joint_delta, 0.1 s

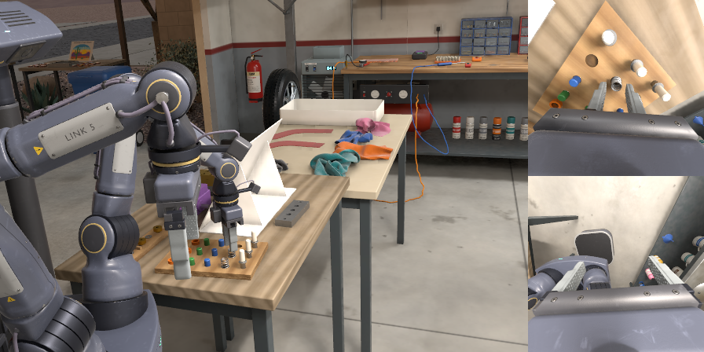R joints 18 -6 23 78 -18 109 0, 320 -306 378, 0 0 -100, 0 -100 0, 110. L joints -21 13 -52 118 -11 45 1, 334 372 53, 0 0 -100, 38 -92 0, 33. Torso joints 509. Base. Camera 432 -1011 723, 0 94 -33, 100 -3 -6

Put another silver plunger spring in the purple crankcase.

L517516507508515477485500
